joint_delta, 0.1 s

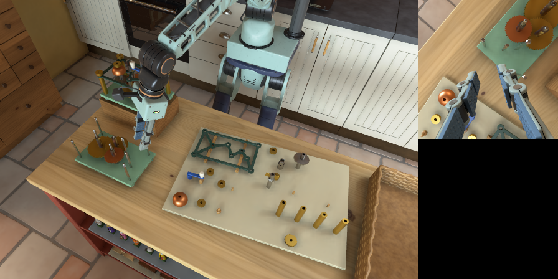R joints -8 49 -26 66 11 54 21, 705 -126 1030, 21 -21 -95, -56 -82 6, 32. Torso joints 402. Base. Camera 1118 289 1703, -58 -26 -77, -43 90 1

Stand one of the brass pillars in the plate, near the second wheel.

R463485525514485517471500 B500500500
